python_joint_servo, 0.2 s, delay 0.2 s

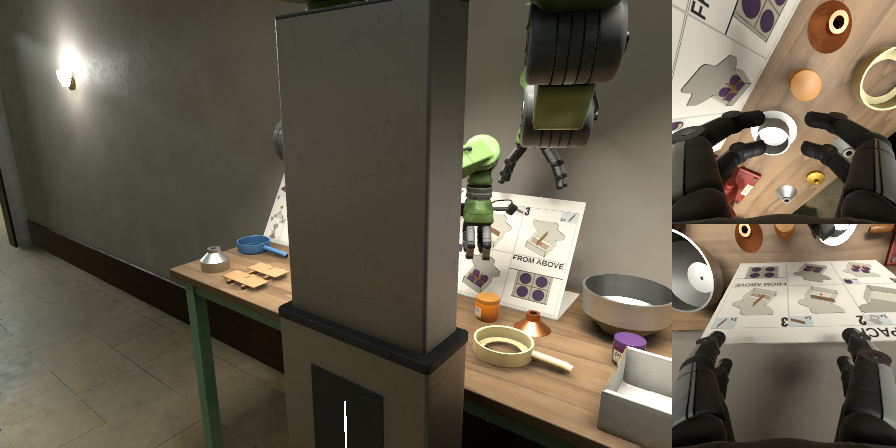R joints -22 50 20 42 59 -146 -9, 635 27 1089, 0 0 -100, 0 100 0, 126, tips 18 -74 147, 18 74 147, -18 74 147, -18 -74 147. L joints -19 -31 76 56 44 -127 96, 427 80 928, -1 1 -100, -85 -52 0, 38, tips 18 28 131, 18 -27 131, -18 -27 131, -18 27 131. Torso joints 807. Base. Camera -643 -405 1344, 72 63 -27, 65 -76 -3
right.servo_j([-0.385, 0.881, 0.341, 0.731, 1.022, -2.550, -0.163])
right.gripper.move(0.126)
right.move_thumb(0.018, -0.074, 0.147)
right.move_index(0.018, 0.074, 0.147)
right.move_middle(-0.018, 0.074, 0.147)
right.move_ring(-0.018, -0.074, 0.147)
left.servo_j([-0.338, -0.533, 1.326, 0.974, 0.777, -2.220, 1.674])
left.gripper.move(0.038)
left.move_thumb(0.018, 0.028, 0.131)
left.move_index(0.018, -0.027, 0.131)
left.move_middle(-0.018, -0.027, 0.131)
left.move_ring(-0.018, 0.027, 0.131)
torso.move(0.807)
base.move(0.000, 0.000, 0.000)

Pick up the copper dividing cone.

left.servo_j([-0.559, -0.348, 1.180, 0.826, 0.687, -2.042, 1.746])
left.gripper.move(0.039)
left.move_thumb(0.018, 0.027, 0.131)
